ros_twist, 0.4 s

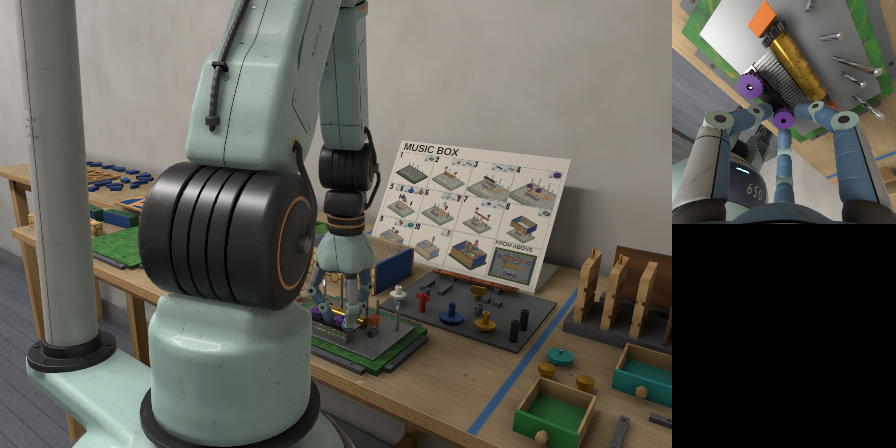R 327 130 62, -1 0 -100, 36 -93 -1, 30, tips 0 -24 146, 20 11 146, -19 12 146. Base. Camera -289 -337 466, 75 59 -30, 62 -78 1

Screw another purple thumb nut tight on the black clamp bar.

twist: {linear: {x: 0.003, y: 0.004, z: 0.000}, angular: {x: 0.03, y: -0.03, z: 2.21}}
gripper: {position: 0.032}
thumb: {thumb_x: 0.000, thumb_y: 0.000, thumb_z: 0.000}
index: {index_x: 0.000, index_y: 0.000, index_z: 0.000}
middle: {middle_x: -0.003, middle_y: 0.000, middle_z: 0.002}
cmd_vel: {linear: {x: 0.000, y: 0.000}, angular: {z: 0.000}}
